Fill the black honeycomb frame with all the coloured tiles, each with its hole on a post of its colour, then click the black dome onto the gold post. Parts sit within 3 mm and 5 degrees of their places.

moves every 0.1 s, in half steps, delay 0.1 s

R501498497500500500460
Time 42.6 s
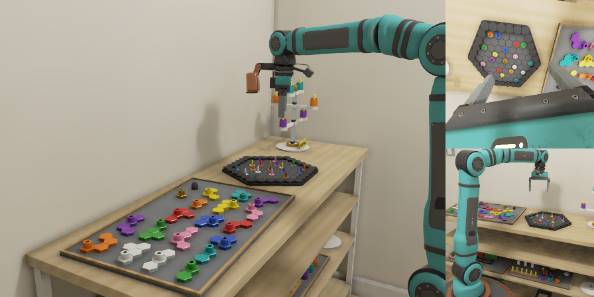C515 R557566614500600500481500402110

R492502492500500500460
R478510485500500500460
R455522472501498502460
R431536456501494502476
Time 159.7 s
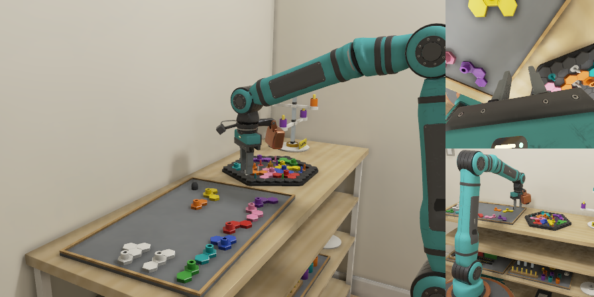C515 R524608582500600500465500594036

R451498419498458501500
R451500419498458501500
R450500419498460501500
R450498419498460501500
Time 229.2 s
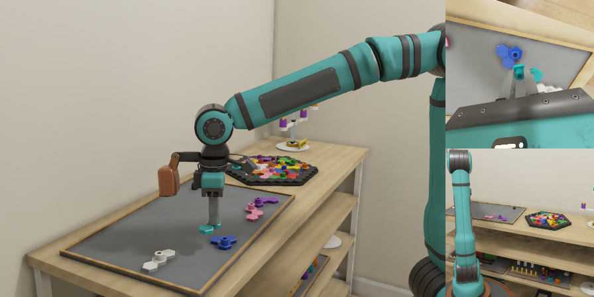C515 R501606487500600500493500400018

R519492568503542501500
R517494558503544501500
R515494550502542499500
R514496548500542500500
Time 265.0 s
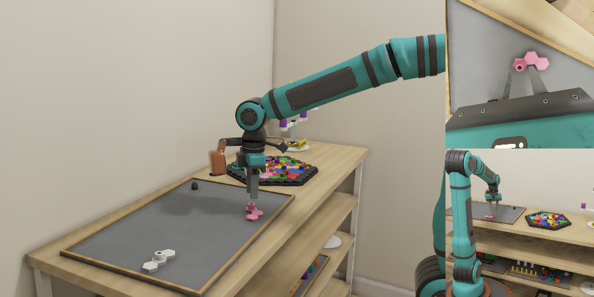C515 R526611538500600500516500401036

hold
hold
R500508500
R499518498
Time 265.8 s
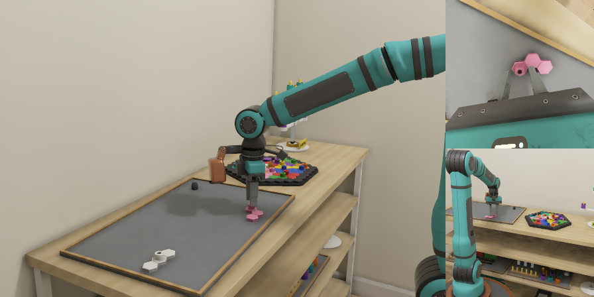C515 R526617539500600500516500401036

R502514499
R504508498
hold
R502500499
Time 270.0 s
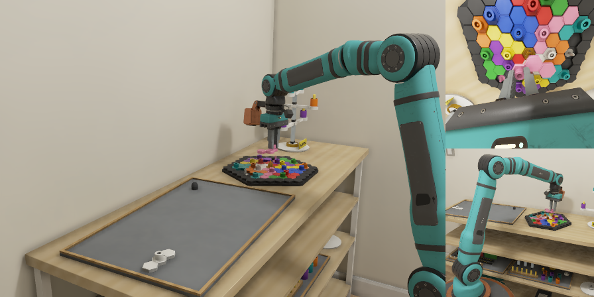C515 R554604647499600499425499433017

R524518590
R517520565
R510516533
R506508515
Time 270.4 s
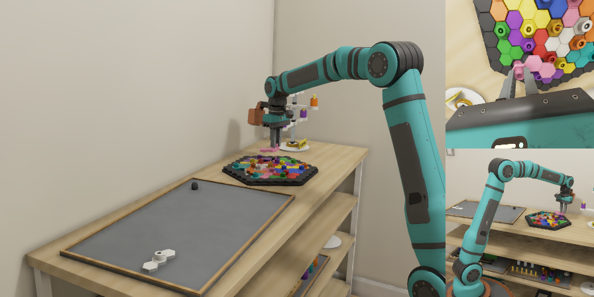C515 R558608663500600500423500436017

hold
hold
R501498497
hold
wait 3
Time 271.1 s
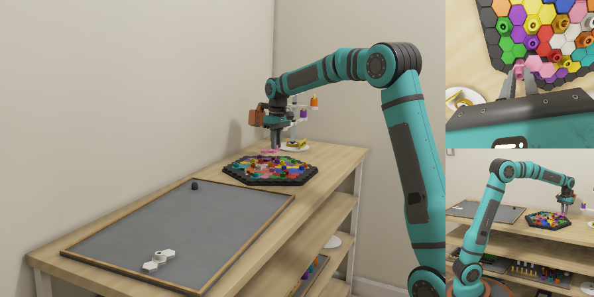C515 R559609664500600500423500436017

R500496496
hold
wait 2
R502506499
R502518499
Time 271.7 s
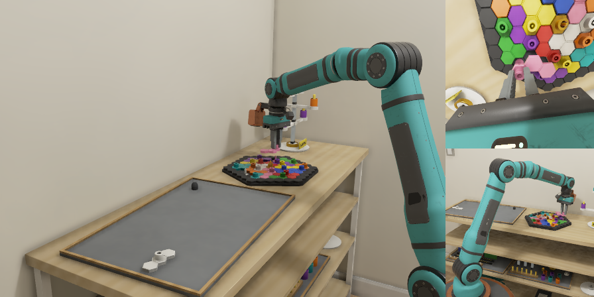C515 R559609664500600500423500436017

R502528499
R502530499
R502528499
R501526497
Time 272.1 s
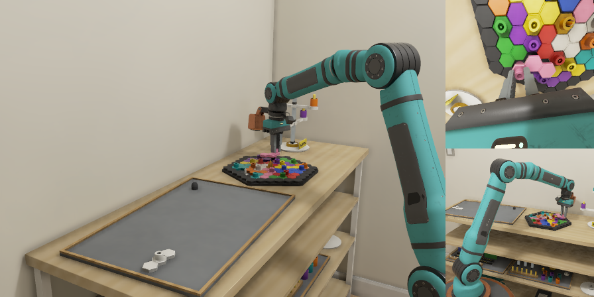C515 R559614664500600500423500436017

R501522497
R501516497
R501510497
R501506497
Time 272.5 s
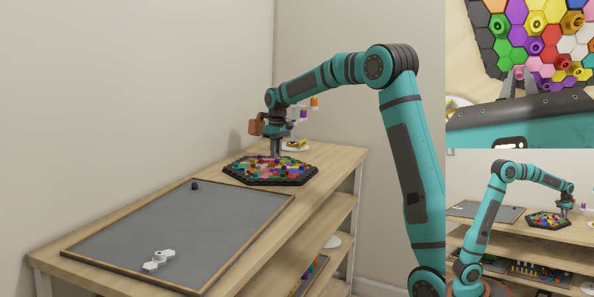C515 R559619664500600500423500436017

hold
hold
R502498499500502500510
R502498499500502500508
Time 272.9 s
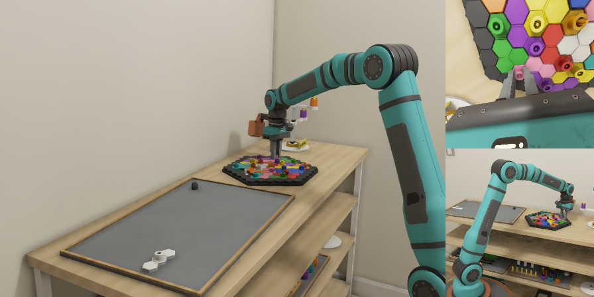C515 R559620664500600500423500436017

hold
hold
R501494497
R501480497500498500500
R500464496
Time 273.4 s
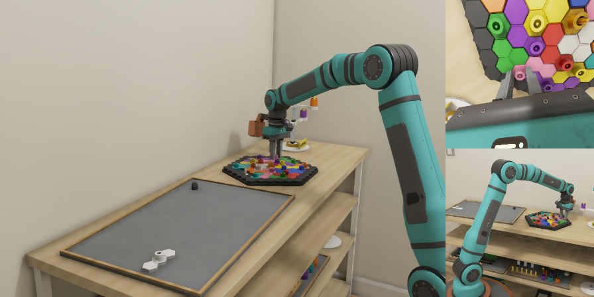C515 R559620664500600500423500436025

R496454486
R490454472500500500510
R477458442
R464464417
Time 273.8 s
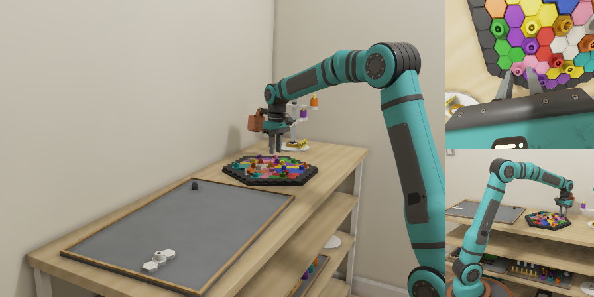C515 R558614662500600500423500436035

R455472397500502500500
R452480390500506500500
R451488388501508502500
R450492386501510502500
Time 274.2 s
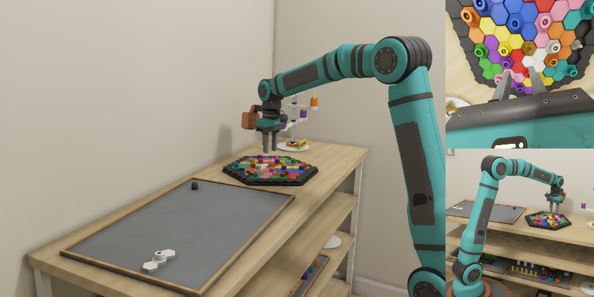C515 R550608645500600500422500437035

R452494386500512500500
R452496386498514501500
R451498388498516501500
R451498388498516501500
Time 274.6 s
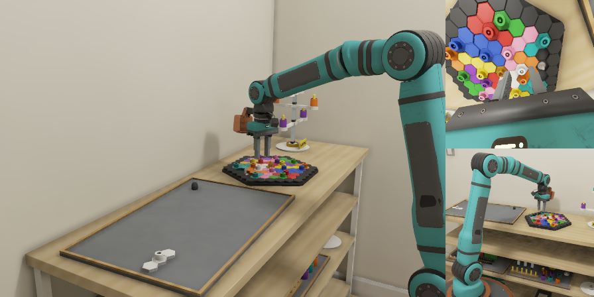C515 R540608623500600500418501443035

R451500388500516500500
R451498388500516500500
R451498388500516500500
R453498387498516501500
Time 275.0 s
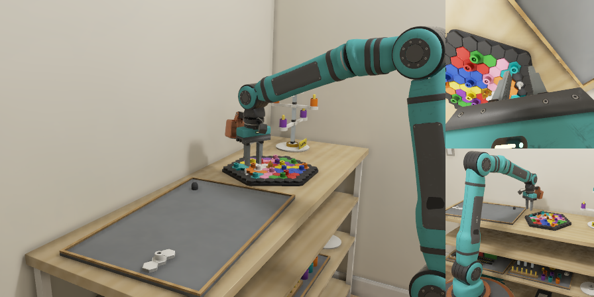C515 R530608602501600501412501452035

R453500387499516503500
R451498388499516503500
R450496386498516501500
R450498386498516501500
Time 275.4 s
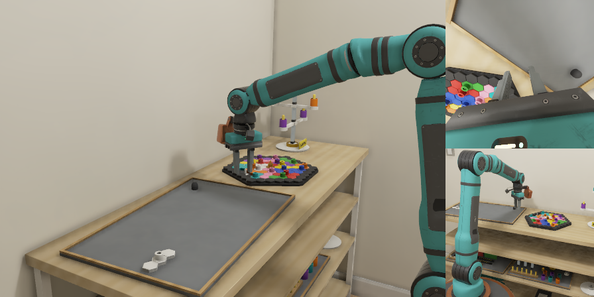C515 R521608581500600501408500462035

R450498386500516500500
R451496388500516500500
R451496388498516501500
R451496388498514501500
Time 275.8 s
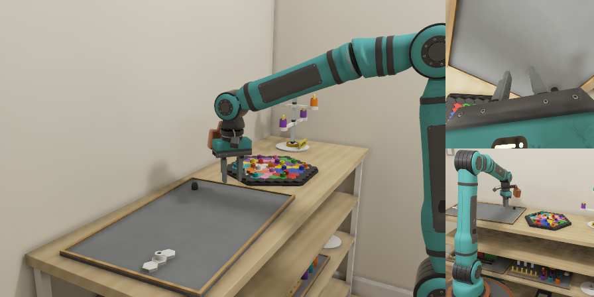C515 R511608560500600501404501472035

R451496388498514501500
R451496388498516501500
R451496388498516501500
R451496388498516501500
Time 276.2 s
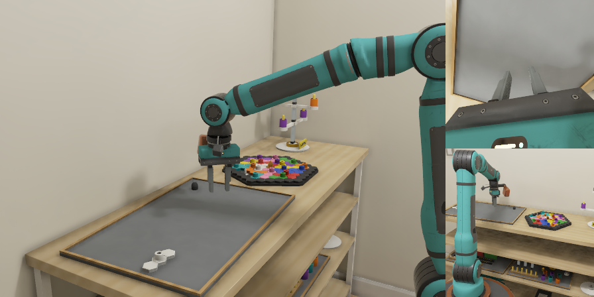C515 R502608538500600500402500482035

R451496388500516500500
R451494388500516500500
R449494389498514501500
R449496389498514501500
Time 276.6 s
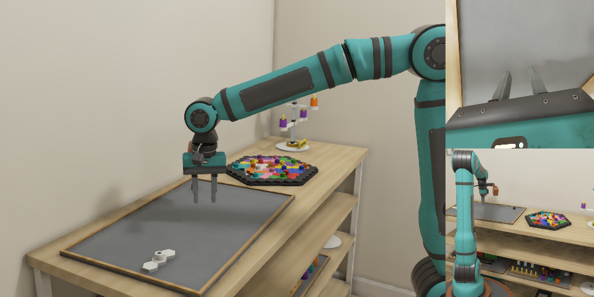C515 R492608517501600501400501493035

R449496389498512501500
R451498388498508501500
R451498388498506501500
R452500390
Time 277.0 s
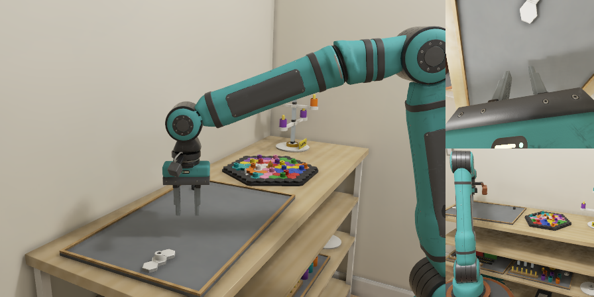C515 R482607496500600501400500501035

R451502393
R456506399
R465510419
R475512443
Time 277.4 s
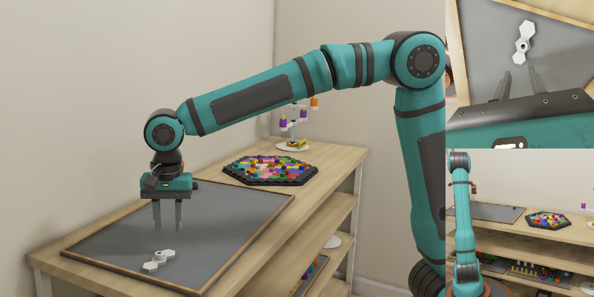C515 R473608475500600501400500502035

R486510469
R494506485
hold
hold
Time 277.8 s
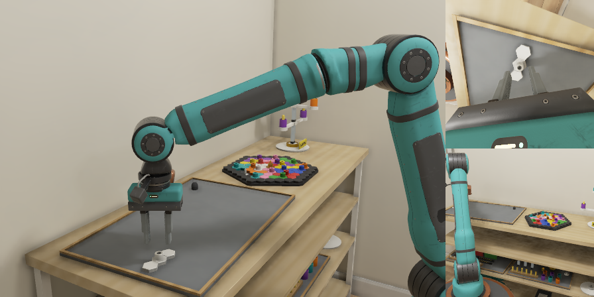C515 R469611467500600500400500502035

hold
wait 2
R503498503
R504498505
hold
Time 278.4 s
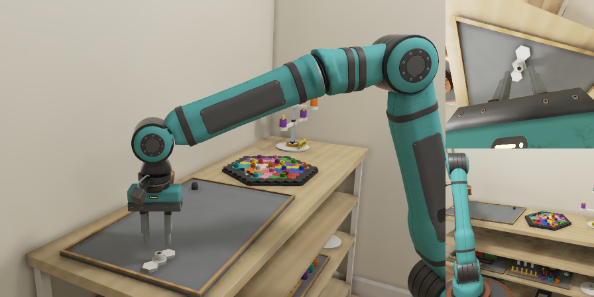C515 R469611467500600500400500502035

hold
hold
R501508502
R503518503
R503530503
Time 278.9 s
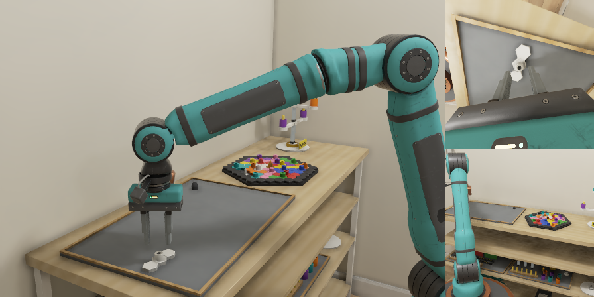C515 R469611467500600500400500502035

R503532503
R503530501
R503524501
R503514501
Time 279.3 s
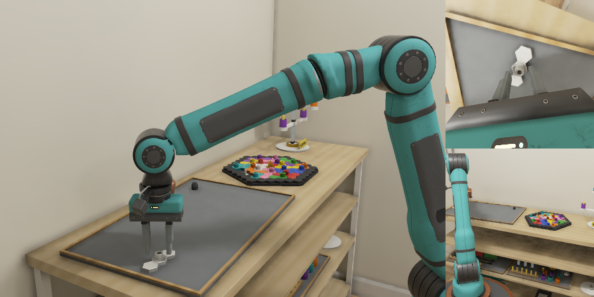C515 R469618467500600500400500502035

R503508501
hold
hold
hold
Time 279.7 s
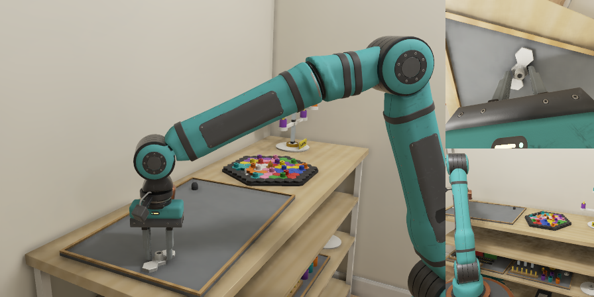C515 R470620467500600500400500502035

R501496502500500500465
hold
hold
hold
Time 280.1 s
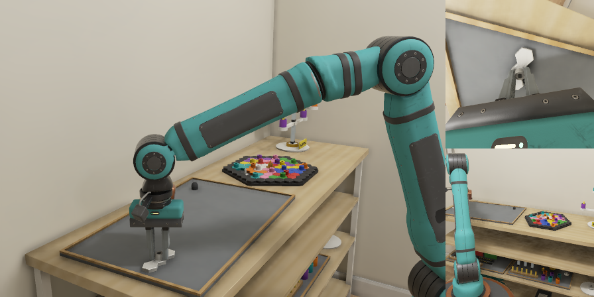C515 R469620467500600500400500502018

R503494501
R503486501
R503472501
R503458501
R503448501
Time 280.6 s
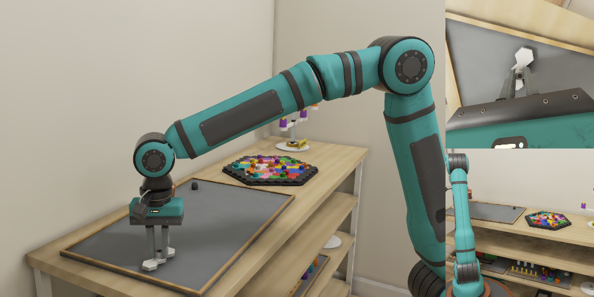C515 R469618467500600500400500502018

R501448502
R501458502
hold
hold
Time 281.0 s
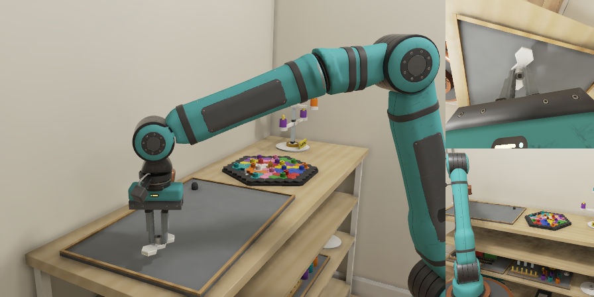C515 R469609467500600500400500502018

hold
R507490517
R514482537501500502500
R526478569
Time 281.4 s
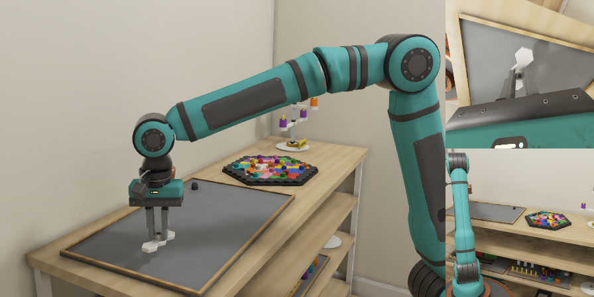C515 R470608469501600500400501502018

R536478593501496502500
R542482611500490500500
R544486616500484500500
R546490620500478500500
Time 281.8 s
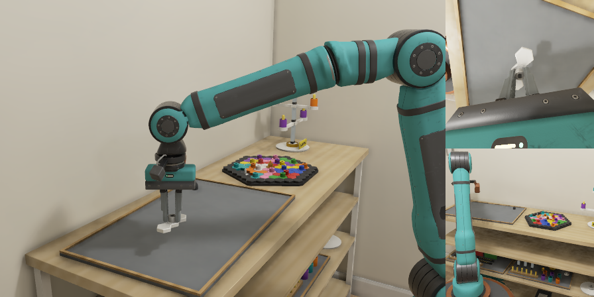C515 R476605487500600500400500498018

R546492620502474499500
R546492620502470499500
R546494620502470499500
R546494620503468501500
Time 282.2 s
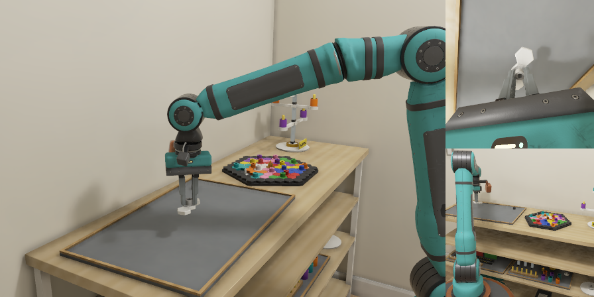C515 R485604509500600500402500480018

R546494620503468501500
R545496618502468499500
R543496619500470500500
R543496619500470500500
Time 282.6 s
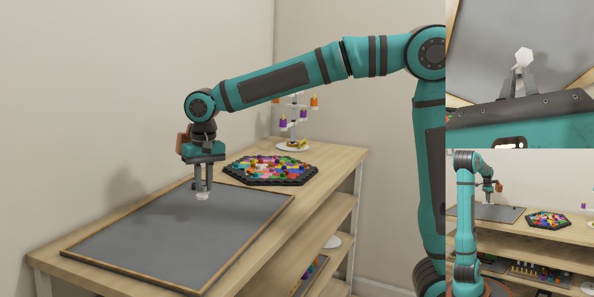C515 R493603532500600500408500460018

R545496618502468499500
R545498618502468499500
R545498618503468501500
R545498618503468501500
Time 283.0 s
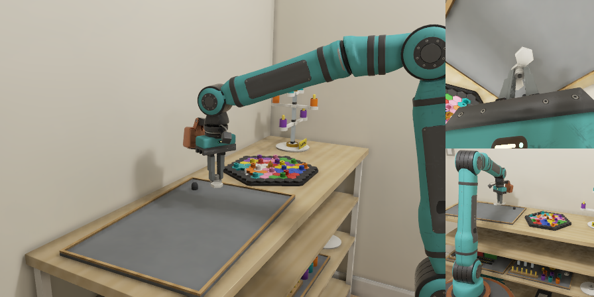C515 R501603555500600499418500442018

R545498618502468499500
R543500619502470499500
R543500619502470499500
R545500618502470499500
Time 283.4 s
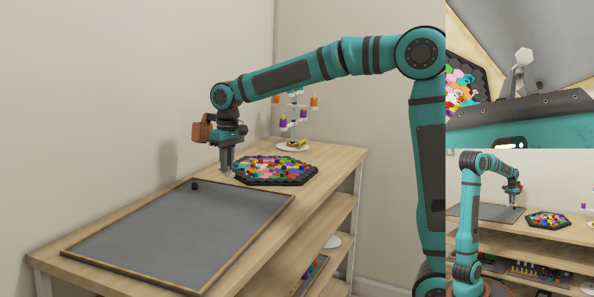C515 R510603578500600500432499427018

R544500616500472500500
R544502616500478500500
R544506616502486499500
R543510614503492501500
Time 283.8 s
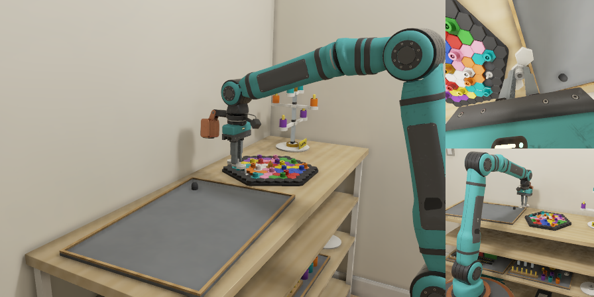C515 R518604601500600499446499416018

R541512609
R533516586
R525516561502500499500
R514514533
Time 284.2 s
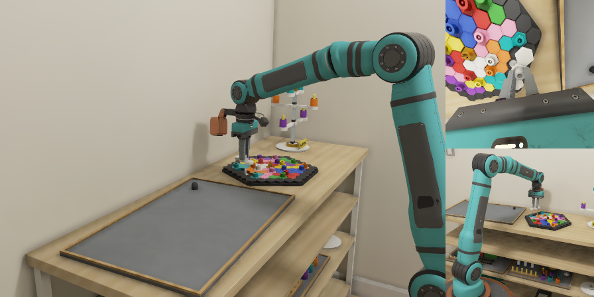C515 R525607620499600499448499415018

R506508515
hold
hold
hold
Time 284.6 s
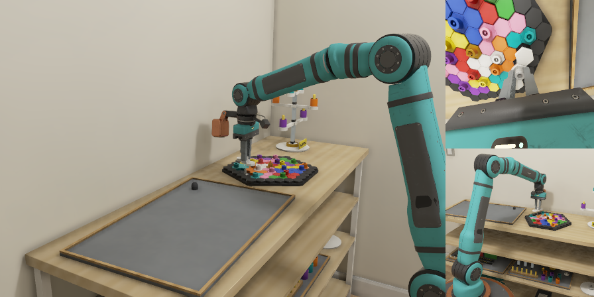C515 R526609623499600500448500415018

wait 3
R500496496
hold
hold
R501498497
hold
hold
R501506497
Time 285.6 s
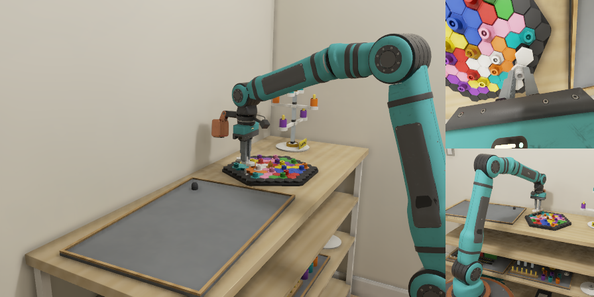C515 R526609623499600500448500415018

R502518499
R502528499
R502532499
R503530497
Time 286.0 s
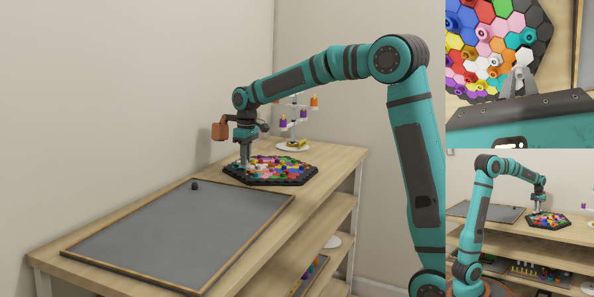C515 R526614623499600500448500415018

R501526497
R501520497
R501516497
R501510497
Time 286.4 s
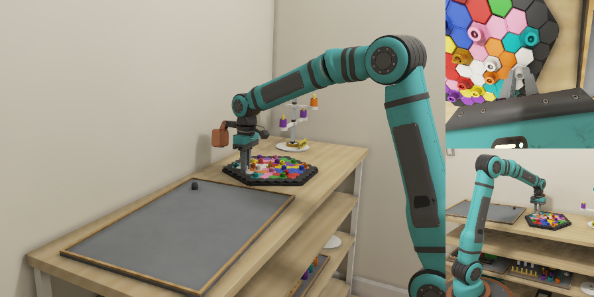C515 R526619623500600500448500415018

R501506497
R501502497
hold
hold
R501500497500500500510
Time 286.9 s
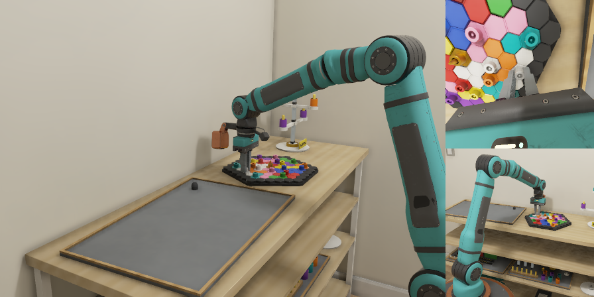C515 R526620623500600500448500415018

R501500497500500500508
hold
R502498499
R502488499
R501472497
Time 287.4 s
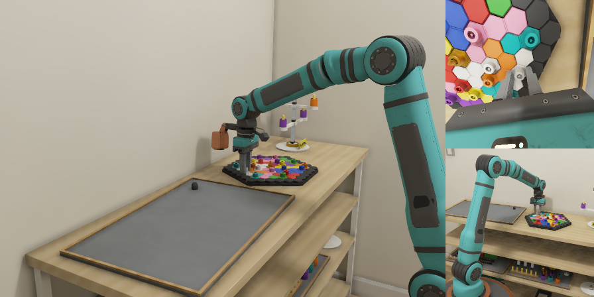C515 R526621623500600500448500415026

R498454494
R493444490
R483446481500494500510
R467456469500482500500
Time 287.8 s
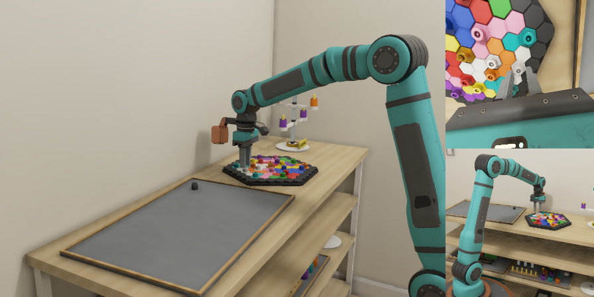C515 R526614622500600500448500415026

R456470460500472500500
R456484458500466500500
R459492461500462500500
R462498462500460500500
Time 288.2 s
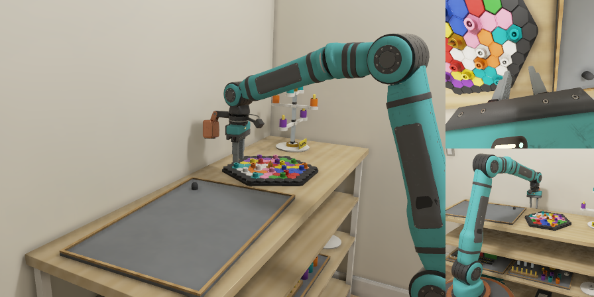C515 R518608616500600500462500408036

R459500461500460500500
R459500461498460501500
R459500461498460501500
R462498462500460500500
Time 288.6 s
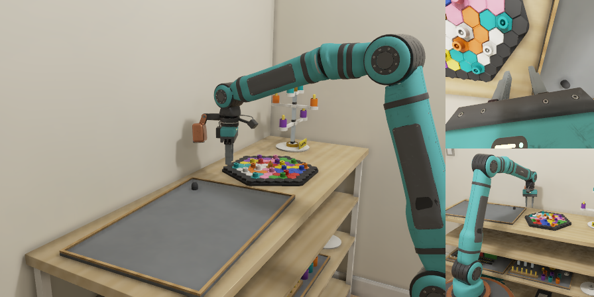C515 R510608609500600500488500401036

R461496460500460500500
R459496461500460500500
R459496461499460503500
R459494461501460502500
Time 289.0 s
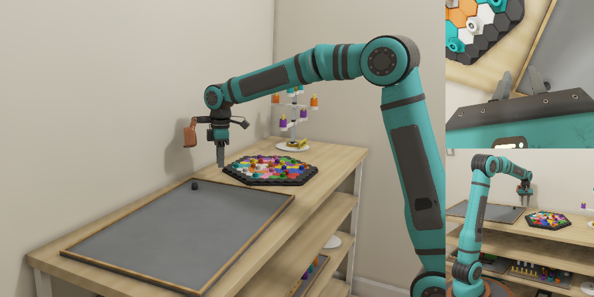C515 R503608602500600500514500401036

R459492461500460500500
R459492461500460500500
R455494456498462501500
R447494449498466501500
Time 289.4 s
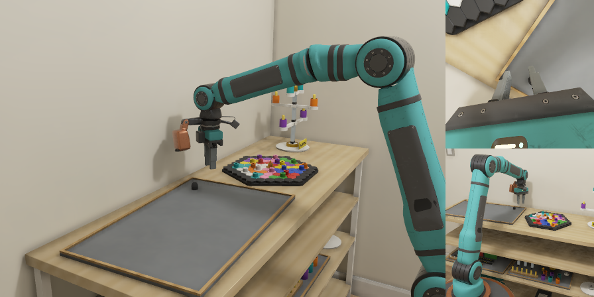C515 R494608595500600500540500408036

R445500450500476500500
R456508458
R473512473
R487510486
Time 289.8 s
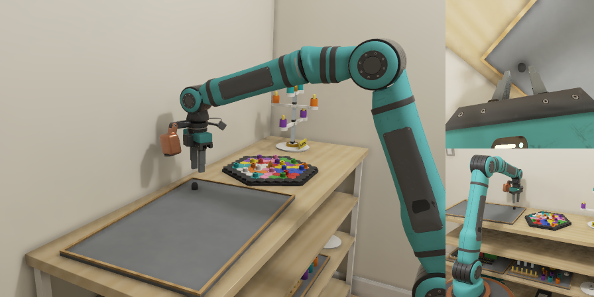C515 R484608586500600500555500417036

R498506494
R501502497
hold
hold
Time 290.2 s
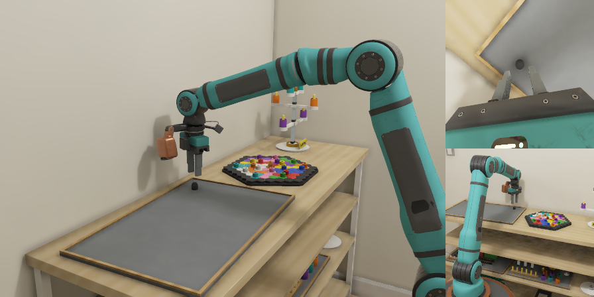C515 R483610584500600500555500417036

R501510497
R501526497
R501540497
R501546497
R502540499
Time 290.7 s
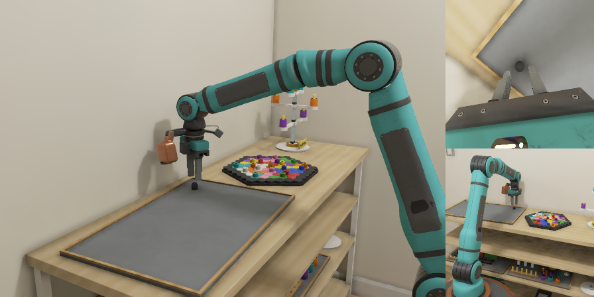C515 R483615584500600500555500417036

R502532499
R502520499
R501510497
R501504497
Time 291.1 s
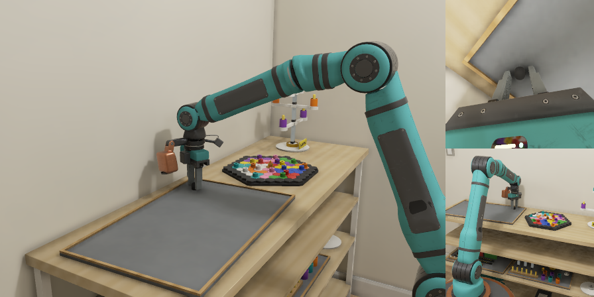C515 R483622584500600500555500417036

hold
hold
R501496497500500500464
hold
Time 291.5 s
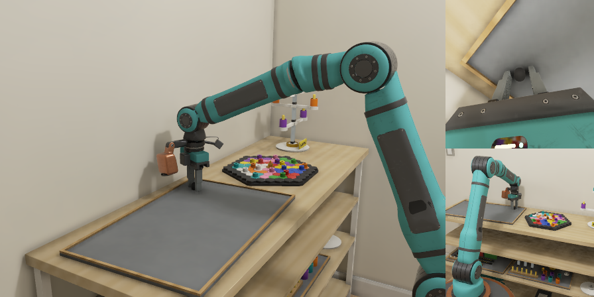C515 R483623584500600500555500417036

hold
hold
R502492499
R502484499
R502470499
